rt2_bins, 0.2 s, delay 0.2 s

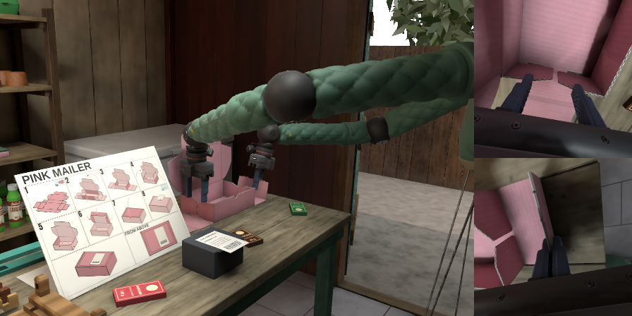R 840 103 42, 9 25 -96, -7 -96 -26, 2. L 885 412 77, 2 0 -100, -100 9 -2, 58. Base. Camera 24 1490 538, 53 -81 -23, -83 -55 2

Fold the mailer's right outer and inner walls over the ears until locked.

0 129 137 144 107 129 127 255 128 128 128 128 128 128 112 128 128 128
